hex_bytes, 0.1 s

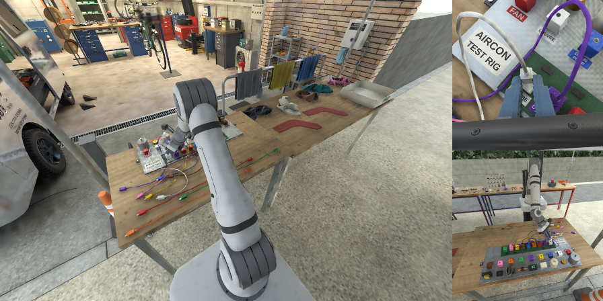R -321 639 654, -59 79 15, 23 -1 97, 12. Base. Camera 708, 0 70 72, 100 0 0

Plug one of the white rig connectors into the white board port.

7ED804816800800800FFF800800800
